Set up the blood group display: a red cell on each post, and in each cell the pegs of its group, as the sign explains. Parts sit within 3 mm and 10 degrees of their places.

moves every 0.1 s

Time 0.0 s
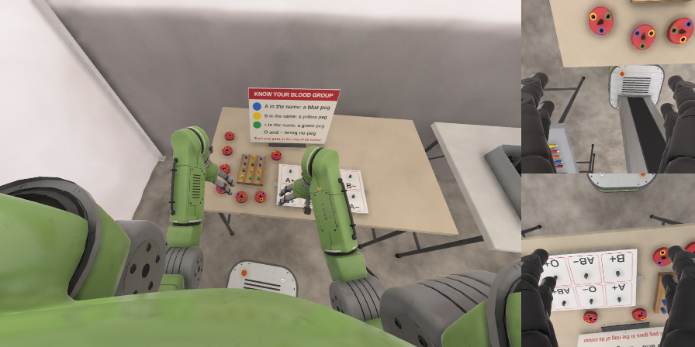C559 R538661318500600500401500515126t518426647i518574647m482574647r482426647e552616244 L455661333500600500599500485126t518574647i518426647m482426647r482574647e455621260

hold
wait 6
B503499500
B511498502
B522495504
R501502503 B533493506
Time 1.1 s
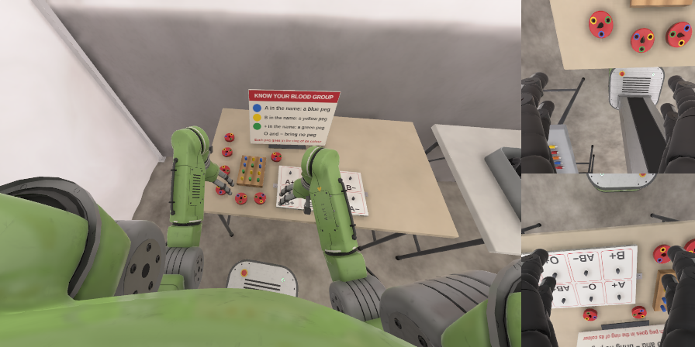C559 R539661318500600501401500515126t518426647i518574647m482574647r482426647e553616246 L455661334500600501599500485126t518574647i518426647m482426647r482574647e456621262

B543491508
L502502504 B549490509
B553489510
B553489510
B551489510
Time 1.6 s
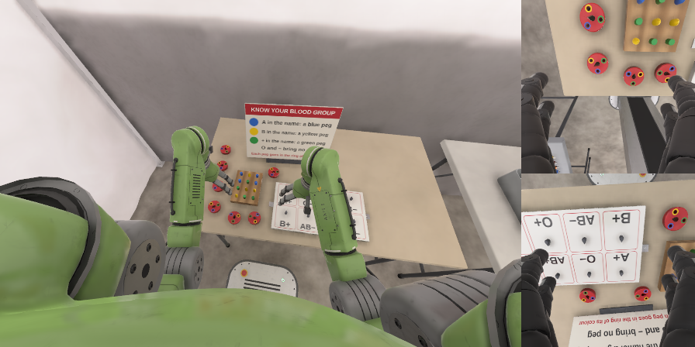C559 R538661318500600500401500515126t518426647i518574647m482574647r482426647e553616247 L455661333500600500599500485126t518574647i518426647m482426647r482574647e456621262

B546490509
B539492507
B529494505
B518496503
hold
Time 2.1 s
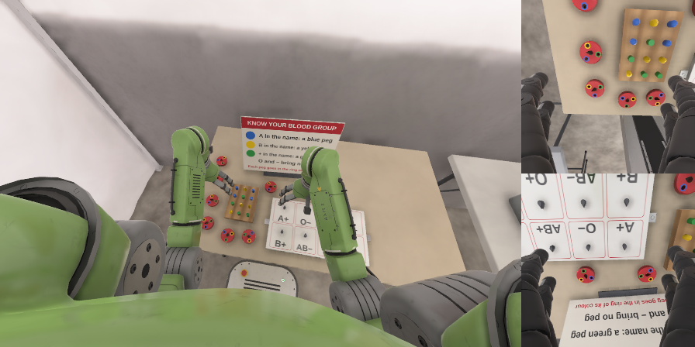C559 R538661317500600499401500515126t518426647i518574647m482574647r482426647e552615242 L455661332500600500599500485126t518574647i518426647m482426647r482574647e455621258

hold
hold
hold
hold
hold
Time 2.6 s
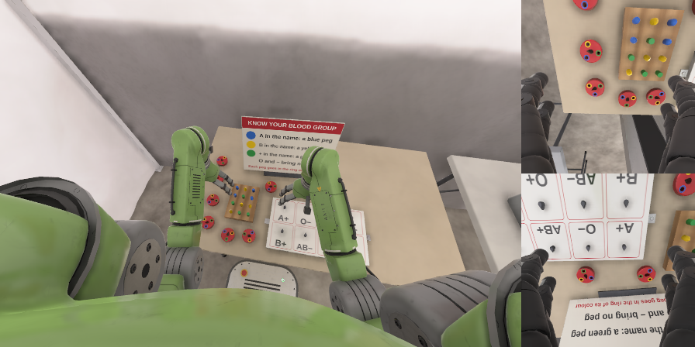C559 R538661318500600500401500515126t518426647i518574647m482574647r482426647e552616244 L455661333500600500599500485126t518574647i518426647m482426647r482574647e455621260

hold
hold
hold
hold
R500501500 L500501500
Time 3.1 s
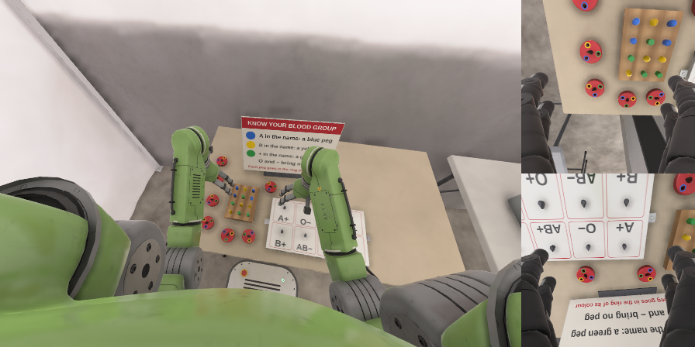C559 R538661318500600500401500515126t518426647i518574647m482574647r482426647e552616244 L455661333500600500599500485126t518574647i518426647m482426647r482574647e455621260

R500506500e500505500 L500505500e500505500
R500513500e500512500 L500513500e500512500
R500520499e500519500 L500520499e500519500
R500525499e500524500 L500526499e500524499
R500527499e500525500 L500527499e500525499
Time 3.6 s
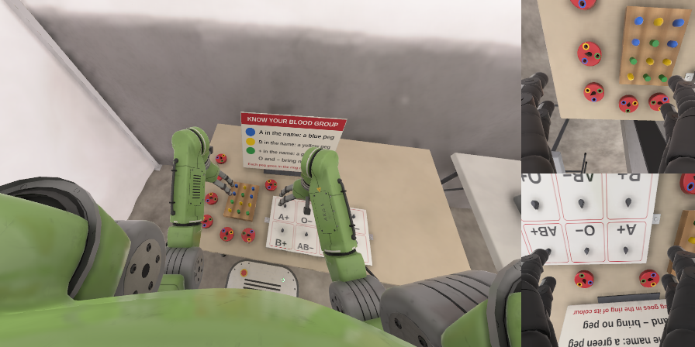C559 R538662318500600500401500515126t518426647i518574647m482574647r482426647e552616244 L455662333500600500599500485126t518574647i518426647m482426647r482574647e455621260

R500525500e500524500 L500526500e500525500
R500524500e500523500 L500523500e500523500
R500522500e500522500 L500521500e500522500
R500522499e500522500 L500522499e500522500
R500521499e500521500 L501521499e500521500
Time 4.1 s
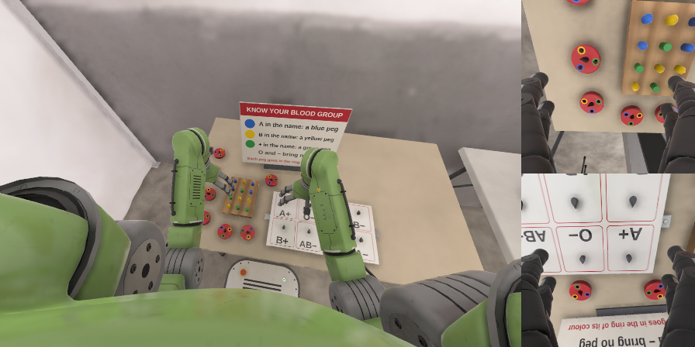C559 R538663318500600500401500515126t518426647i518574647m482574647r482426647e552616244 L455663333500600500599500485126t518574647i518426647m482426647r482574647e455622260

R500516499e500518500 L501516499e500518500
R500508499e500511501 L500508500e500511501
hold
hold
R500501500 L500501499
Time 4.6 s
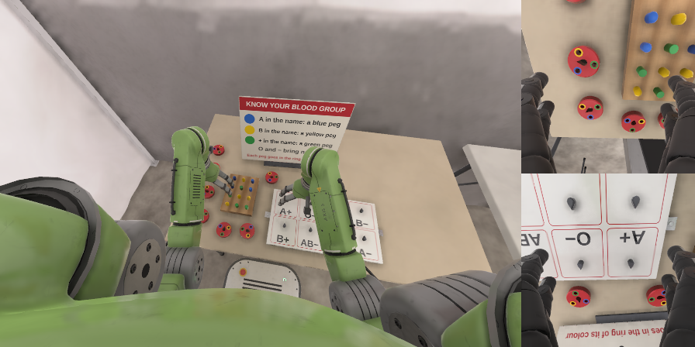C559 R538662318500600500401500515126t518426647i518574647m482574647r482426647e552616244 L455662333500600500599500485126t518574647i518426647m482426647r482574647e455622260

hold
Lt500499500i500501500m500501500r500499500
R507501502500501500500 L501502496t500493500i500507500m500507500r500493500
R517501506500502500500 L502503492t500488500i500512500m500512500r500488500
R530502512500506500500 L504505488500499500500t500489500i500511500m500511500r500489500
R541502517500511500500 L505507484500498500500t500491500i500511500m500511500r500489500
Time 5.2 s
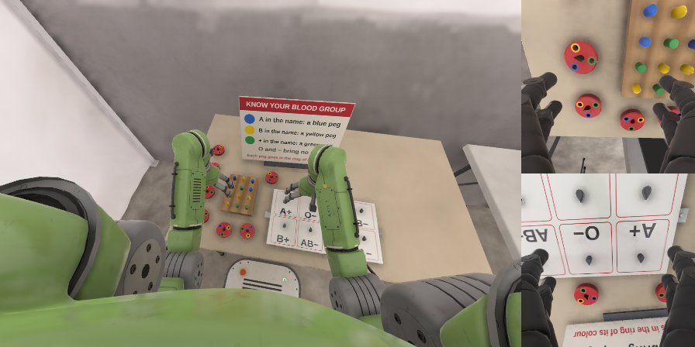C559 R545662321500600500402500519126t518426647i518574647m482574647r482426647e552616246 L456663330500600500599500485110t518563647i518437647m482437647r482563647e455622257

R550502521500517500500 L506508480500496500500t500494500i500511500m500511500r500489500
R557502523500521499500 L507509476500495500500t500495500i500511500m500511500r500489500
R563502520501523499500 L508511473500493500500t500495500i500511500m500511500r500489500
R566502514501524499500 L509512470500492500500t500493500i500511500m500511500r500489500
R566502503500521499500 L509513468499491500500t500492500i500511500m500511500r500489500
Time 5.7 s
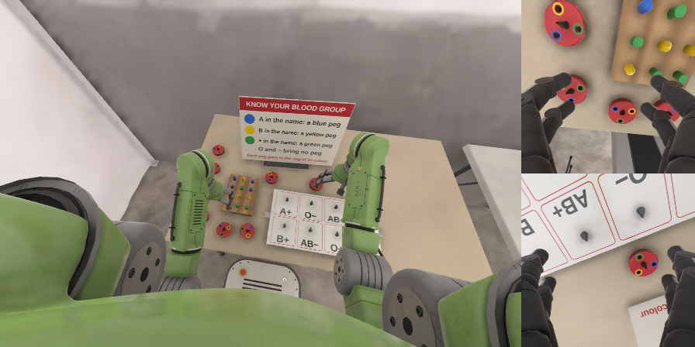C559 R572663331499600500414499550126t518426647i518574647m482574647r482426647e558617258 L459667319500600501600500495087t518554647i518452647m482452647r482548647e454626243

R565501493500516499500e517496508 L509513468499491500500t500492500i500505500m500505500r500495500
R562501481501505499500e515495499 L508512470500492500500t500492500i500504500m500504500r500496500
R558500470501493499500e512496492 L508510474500494500500t500491500e491497474
R553500459500486499500e508496486 L506508478499496500500t500497500i500511499m500511499r500489499e491495479
R548499453500483498500e504493482 L505507481499497499500i500501500m500501500r500499500e492499484
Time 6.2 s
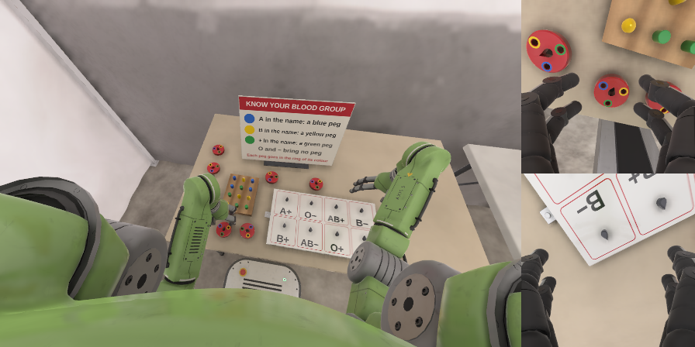C559 R608663320499600500417499556126t518426647i518574647m482574647r482426647e565614258 L464673303499600500600500509063t518541647i518462647m482462647r482538647e450626229

R542501448500482498500e501498481 L504507485500498499500t500498500i500499500m500499500r500501500e493502487
R538499446500482499500e501500483 L503505489500499500500e494500490
R537499444499483499500e503502486 L502503493e496500495
R537499444499483499500e505499489
R534500449499485499500e507498492
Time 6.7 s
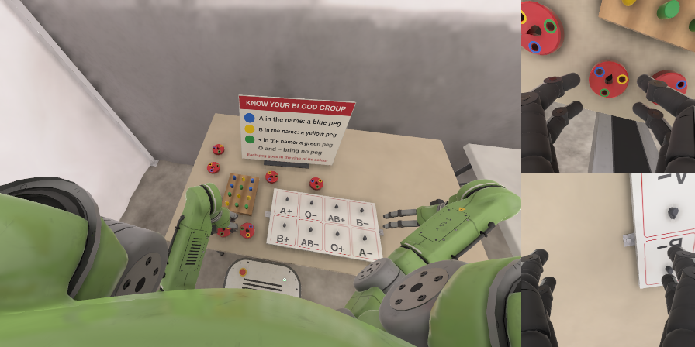C559 R630662292500600501404499528126t518426647i518574647m482574647r482426647e567613250 L466674298500600500599500511062t518539647i518461647m482461647r482539647e447625225

R530499456499488499500e509500494
R523500465499492500500e509501496
R517500474499496500500e508500497
R509500485
hold
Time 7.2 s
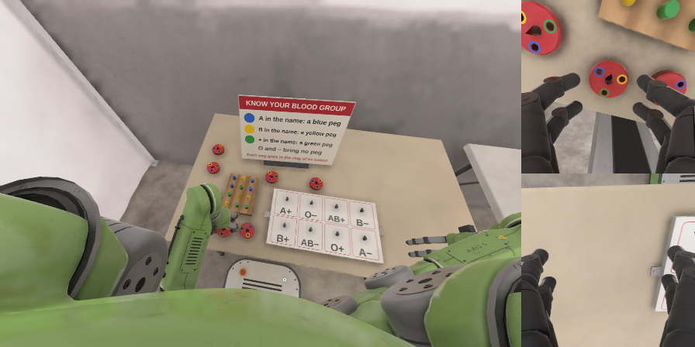C559 R641661275499600501401499516126t518426647i518574647m482574647r482426647e571613248 L466674298500600500599500511062t518539647i518461647m482461647r482539647e447625225

R500500499
hold
hold
L500507500
L500515501
L500519501
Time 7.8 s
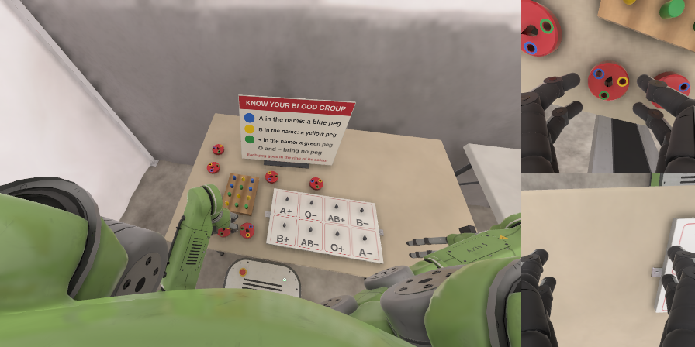C559 R641661275500600500401500516126t518426647i518574647m482574647r482426647e571613248 L466677298500600500599500511062t518539647i518461647m482461647r482539647e447626225

L500519500
L500517500
L500514500
L500509500
hold
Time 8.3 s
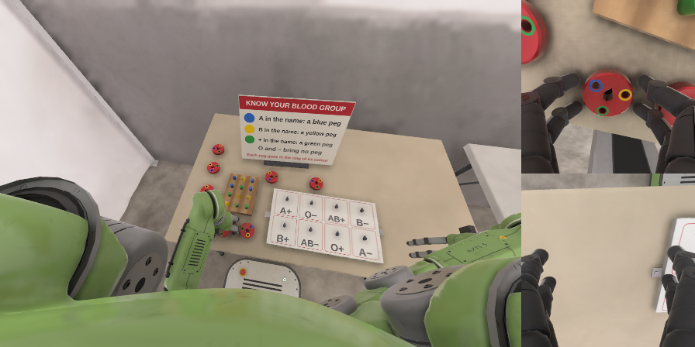C559 R641661275500600500401500516126t518426647i518574647m482574647r482426647e571613248 L466684298500600500599500511062t518539647i518461647m482461647r482539647e447628224

hold
Lt500499500i500501500m500501500r500499500
Lt500493500i500507500m500507500r500493500
Lt500488500i500512500m500512500r500488500
Lt500494500i500505500m500505500r500495500
Lt500487497i500518496m500518496r500482496
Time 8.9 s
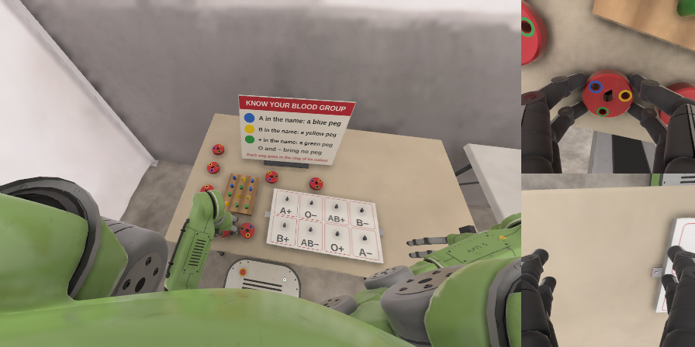C559 R641661275500600500401500516126t518426647i518574647m482574647r482426647e571613248 L466685298500600500599500511046t518531647i518469647m482469647r482531647e447628224

Lt500476491i500535487m500535487r500466487
Lt500465484i500548475m500548475r500453475
L500493500t500468486i500544478m500544478r500456478
L500482500t499471488i500541480m500541480r500459481
L505472502t499473489i500539482m500539482r500462483
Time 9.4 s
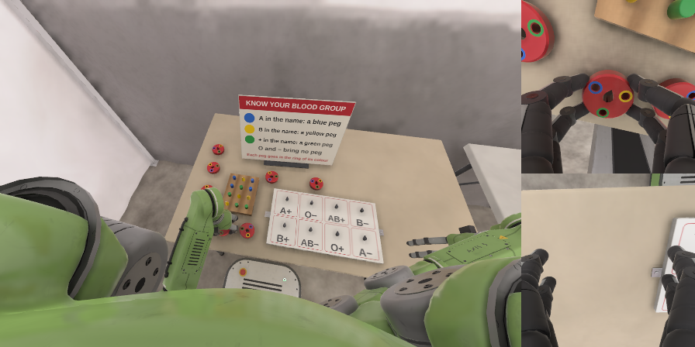C559 R641661275500600500401500516126t518426647i518574647m482574647r482426647e571613248 L466679298500600500599500511039t520527646i518472646m482472646r482527646e447627224

L514465506t499474490i500537483m500538483r500463484
L529467514500499500500t499475491i500537484m500537484r500464485
L544475521i500536484
L554485526499498500500m500536484r500465485
L558494528i500536485e520500551
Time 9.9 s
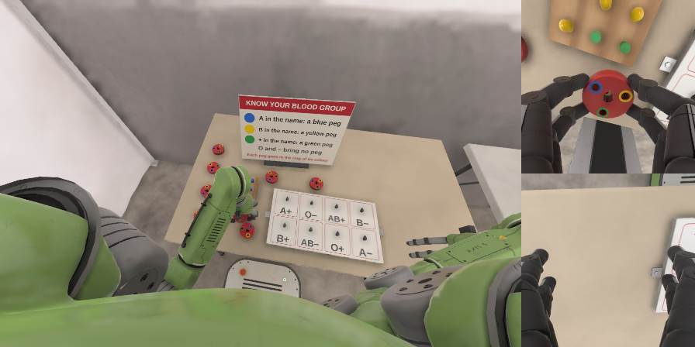C559 R641661275500600500401500516126t518426647i518574647m482574647r482426647e571613248 L484666307499600500599501513039t520527646i518472646m482472646r482528646e448626243

L559499528500499499500e526497547
L558500528501499499500e532498544
L558502528501498499500
L557504528
L551508525500499498500
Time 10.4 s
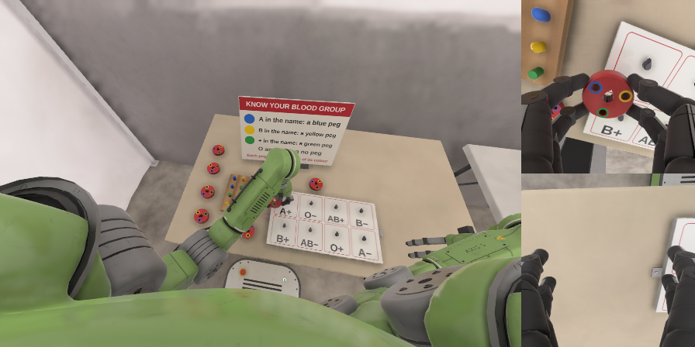C559 R641662275500600500401500516126t518426647i518574647m482574647r482426647e571613247 L518668323499600500599501515039t520527646i518472646m482472646r482528646e466626267

L542514521t499476491i501535485m501535485r501466486
L528519514501499499500
L515520508
L505515503i501535485m501536485r501465486
L500507501
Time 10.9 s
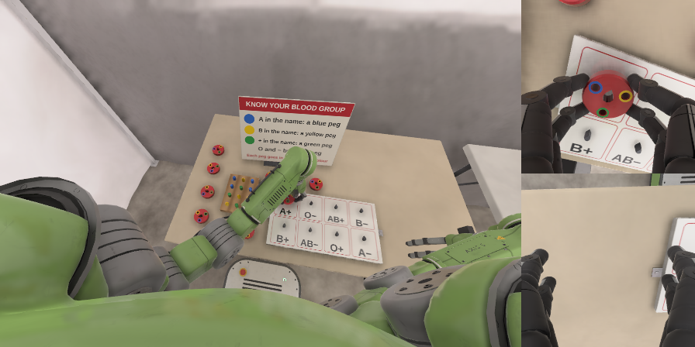C559 R641663275500600500401500516126t518426647i518574647m482574647r482426647e571613247 L529676328499600500599501516039t520527646i518472646m482472646r482528646e475628276

hold
L498501500500500499500
hold
hold
L500504500500501500500
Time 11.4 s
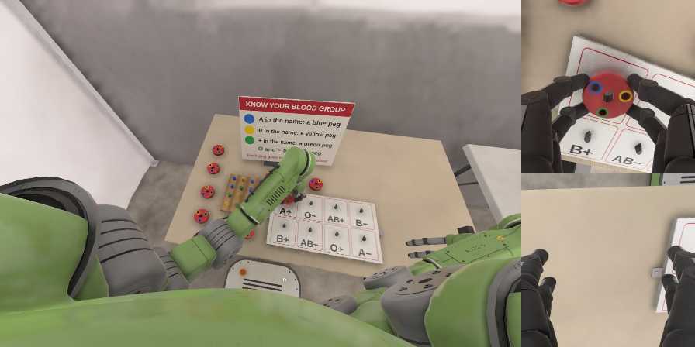C559 R641663275500600500401500516126t518426647i518574647m482574647r482426647e571613247 L528677329500600500599500516039t520527646i518472646m482472646r482528646e475629275

L500509500500502500500i501535484m501536484r501465485
L500511500500502500500i501535484m501536484r501465485
L500509500i501535484m501536484r501465485
L500507500501501499500i501536485m501536484r501465485
L499507499i501536484m501536484r501465485
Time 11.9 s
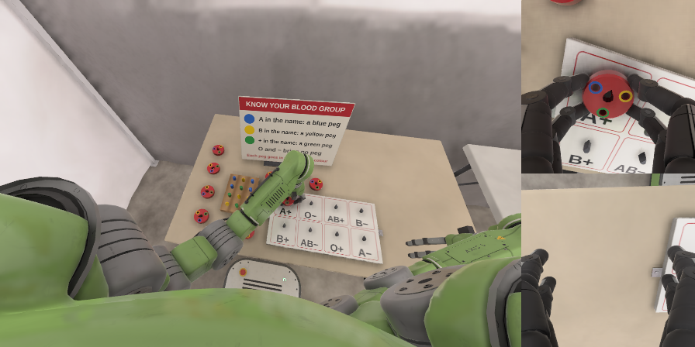C559 R641663275500600500401500516126t518426647i518574647m482574647r482426647e571613247 L529681329500600500599500513039t520527646i518472646m482472646r482528646e475630275

L499506500i501536484m501536484r501465485
Li502536484m502536484r502465485
Lt498475491i502536484m502536484r502465485
Li502536484m502536484r502464485
Lt499478492i502533486m502533486r502467487
L500501499500500500500t500489497i501516496m501516496r501484496
Lt501500500i500500501m500500501r500500501
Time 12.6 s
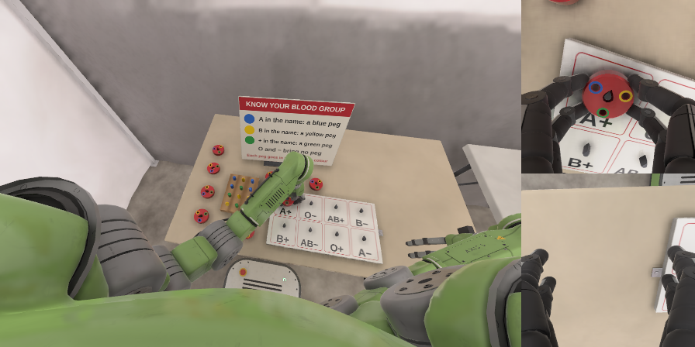C559 R641663275500600500401500516126t518426647i518574647m482574647r482426647e571613247 L529682329500600500599500513041t519528646i518471646m482471646r482528646e474630275

Lt500501500i500499500m500499500r500501500
Lt500501500i500499500m500499500r500501500
Lt500502499i500499499m500499499r500502499
L499501500t500503500i500497500m500497500r500503500
Lt499509500i500491500m500491500r500509500
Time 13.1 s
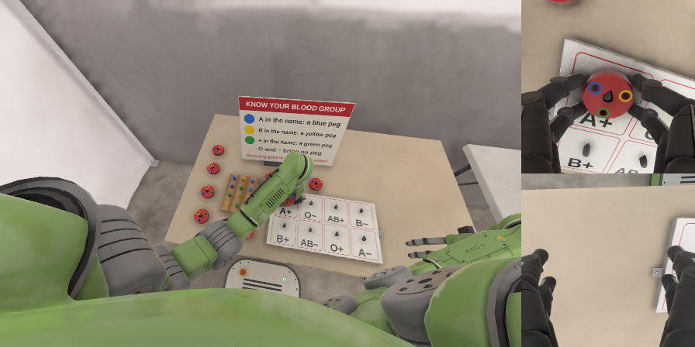C559 R641663275500600500401500516126t518426647i518574647m482574647r482426647e571613247 L529682329500600500599500513047t520531646i518469646m482469646r482531646e474631275

Li500490501m500490501
Li500490500m500490500
Li500493500m500493500
L499495499t500500501m500495500
L499485499
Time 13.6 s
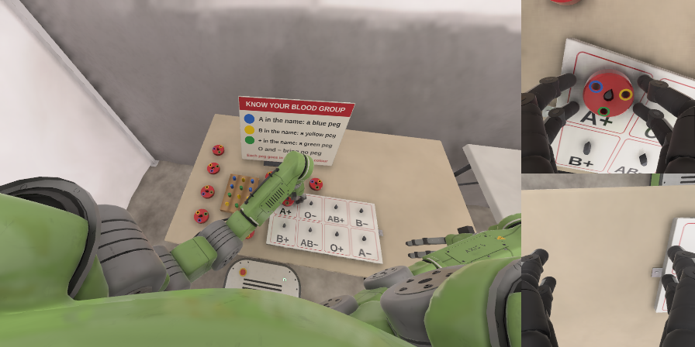C559 R641663275500600500401500516126t518426647i518574647m482574647r482426647e571613247 L529681329500600500599500513066t519539646i518457646m482457646r482539646e474630275

L495475496500499500500i500502500m500502500
L488470491500497500500i500504500m500504500
L476473481500492500500
L463481471500486500500
L455490465499482501500
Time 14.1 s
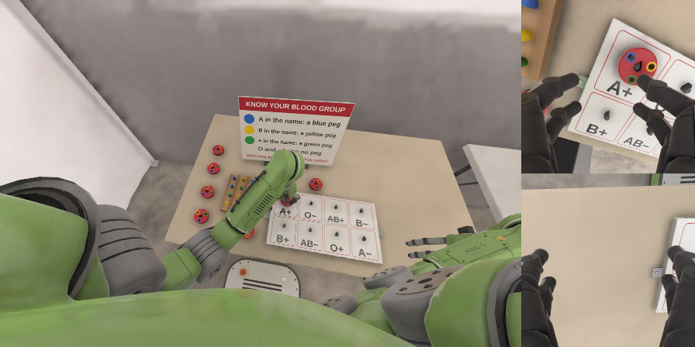C559 R641663275500600500401500516126t518426647i518574647m482574647r482426647e571613247 L517668319501600501596499528062t519539647i518460646m482460646r482539646e467628268

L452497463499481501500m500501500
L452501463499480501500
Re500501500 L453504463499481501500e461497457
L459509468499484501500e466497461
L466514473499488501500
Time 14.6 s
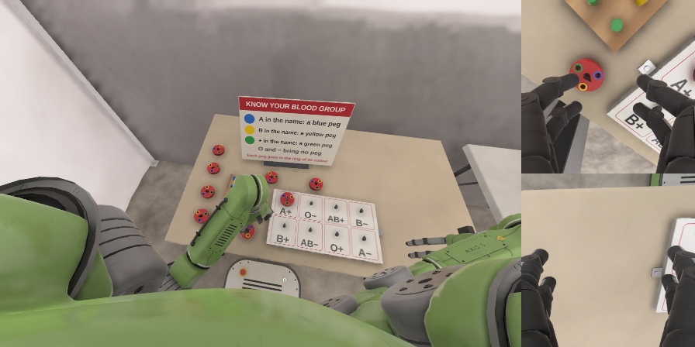C559 R641662275500600500401500516126t518426647i518574647m482574647r482426647e571613248 L494669301501600501582499557062t519539647i518460646m482461646r482539646e447628246

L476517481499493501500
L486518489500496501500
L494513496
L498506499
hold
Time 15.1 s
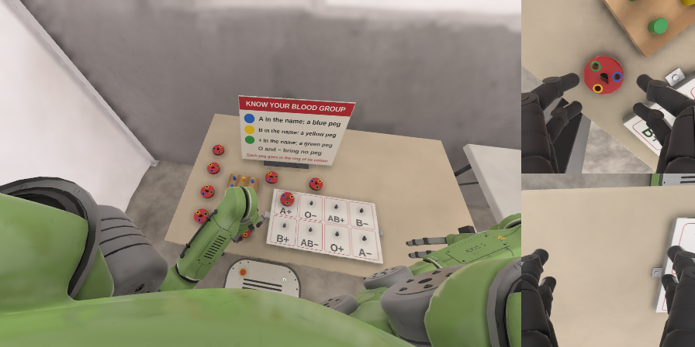C559 R641662275500600500401500516126t518426647i518574647m482574647r482426647e571613248 L489675297500600501579500561062t519539647i518460646m482461646r482539646e441629239

hold
hold
hold
L491501501500505500500
L482501503499512500500
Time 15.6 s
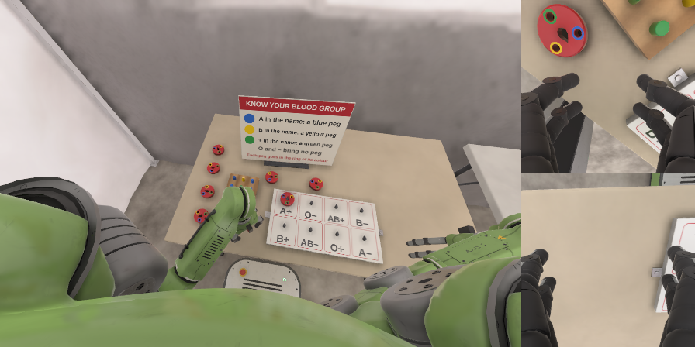C559 R641662275500600500401500516126t518426647i518574647m482574647r482426647e571613247 L486675297500600500582500557062t519539647i518460646m482461646r482539646e441629238

L476500505500519500500
L475500506500524500500
L477500505500521500500
L480500504500514500500
L488501502500507500500
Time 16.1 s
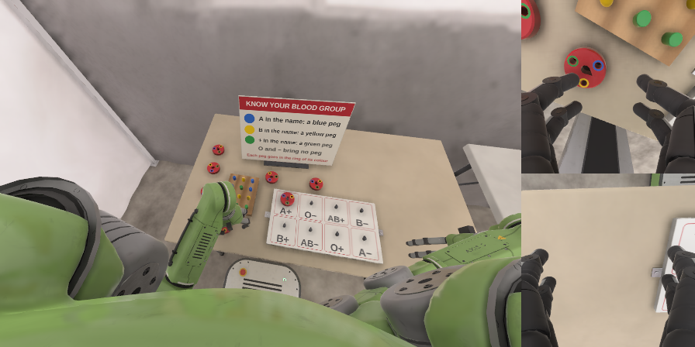C559 R641662275500600500401500516126t518426647i518574647m482574647r482426647e571613248 L475675300501600500596500527062t519539647i518460646m482461646r482539646e444625231

L496501501
hold
hold
L492500502
L484500503
Re500499500 L481501503e509504494
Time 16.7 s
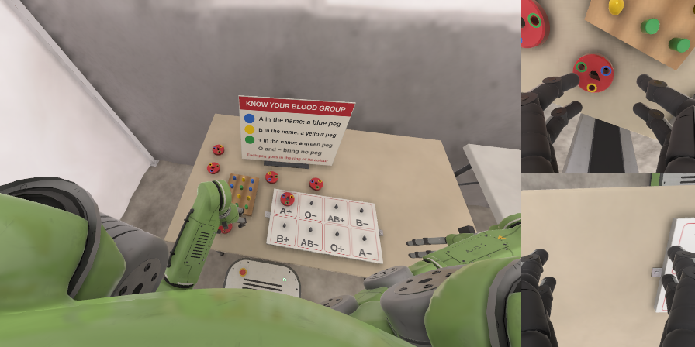C559 R641662275500600500401500516126t518426647i518574647m482574647r482426647e571613248 L471674301501600500596499526062t519539647i518460646m482461646r482539646e446625229

Re500498500 L483501503e508507496
L489500503e505504498
L496500501e501501500
hold
R500500500
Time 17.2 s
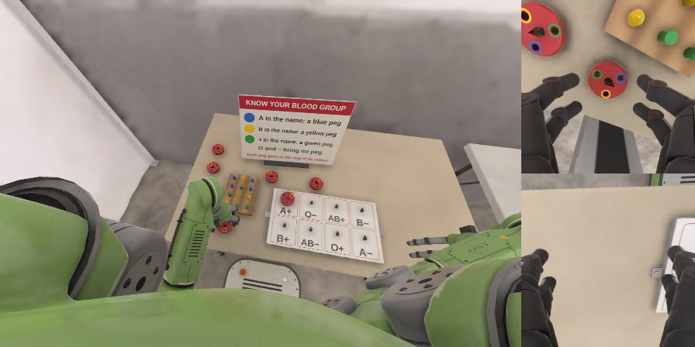C559 R641661275500600500401500516126t518426647i518574647m482574647r482426647e571612248 L466673302501600500596500526062t519539647i518460646m482461646r482539646e449626229

L500502500
L500509500
L499516500
L499519500
L500519500501500500500
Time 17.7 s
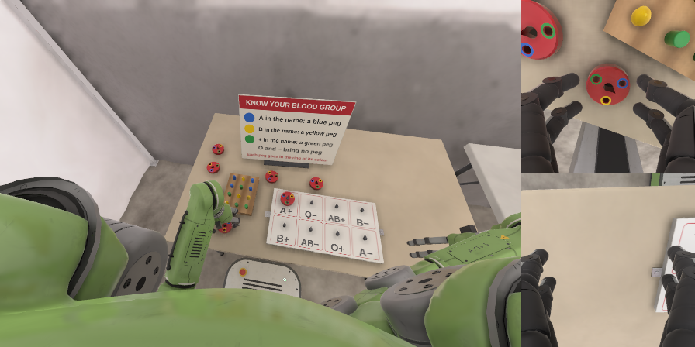C559 R641661275500600500401500516126t518426647i518574647m482574647r482426647e571612248 L466678302500600499596500526062t519539647i518460646m482461646r482539646e449627228

L500516499
L500512499
hold
L499502500
L499501500
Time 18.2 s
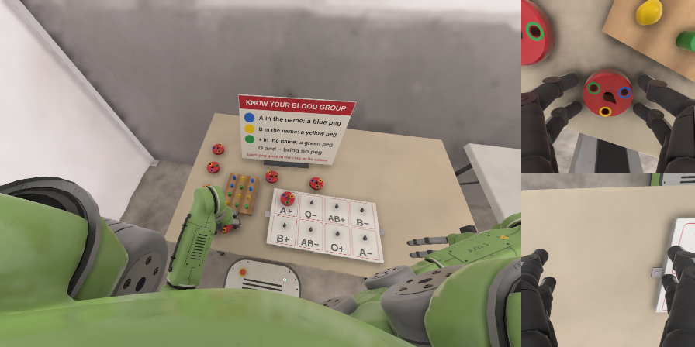C559 R641661275500600500401500516126t518426647i518574647m482574647r482426647e571612248 L466684302500600500596500526062t519539647i518460646m482461646r482539646e448629227

hold
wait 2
Lt500494499i500506500m500506500r500495500
Lt500489499i500511500m500511500r500489500
Lt500488500i500512500m500512500r500488500
Lt500496499i500506499m500506499r500494499
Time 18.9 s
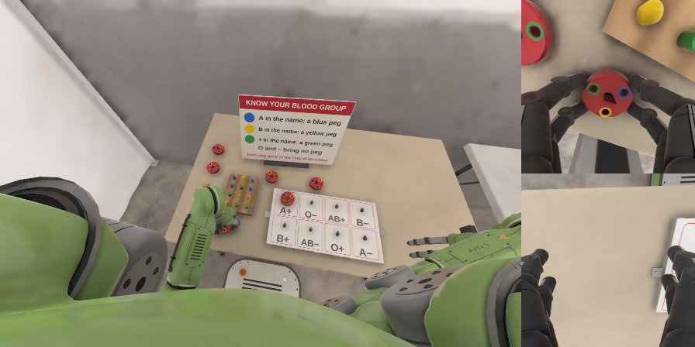C559 R641661275500600500401500516126t518426647i518574647m482574647r482426647e571612248 L466684302500600500596500526044t519529647i518469647m482469647r482530646e448629227

Lt500485496i500523494m500523494r500478494
Lt500472488i500540482m500540482r500461483
Lt500465484i500548474m500548474r500452475
Lt499467485i500545476m500545476r500455476
L500495500t499470487i500543479m500543479r500457479
L500486500t499471488i500541480m500541480r500459480
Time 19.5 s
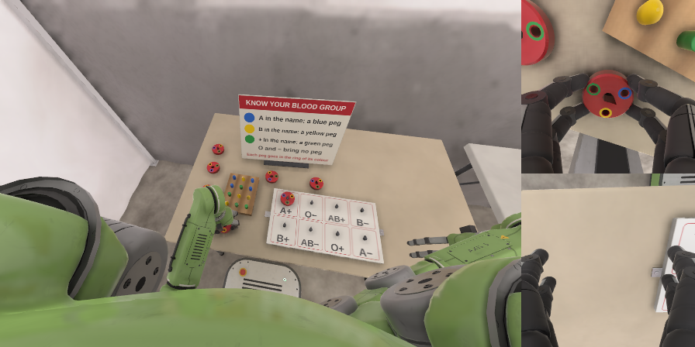C559 R641661275500600500401500516126t518426647i518574647m482574647r482426647e571612248 L466683302500600500596500526038t519527645i518472646m482472646r482528645e448629227

L504476501500497500500t499472489i500540481m500540481r500460481
L511468503500492500500t499473489i500539482r500461482
L523467506499484500500m500539482
L539472510499474500500
L552481514500468500500
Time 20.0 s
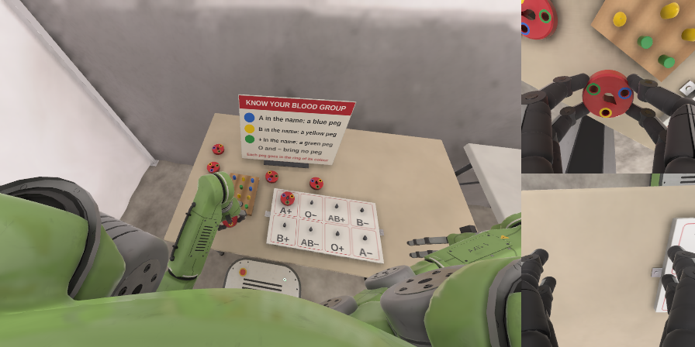C559 R641661275500600500401500516126t518426647i518574647m482574647r482426647e571612248 L474669304500600500590500543039t519527645i518472646m482472646r482528645e447627237

L558491515500465500500e512501544
Re500503500 L559497515500464500500i500538483r500462483e520496541
L559500515500464499500e526494538
L559501515500465499500e531498536
L559500516500465499500e536500535
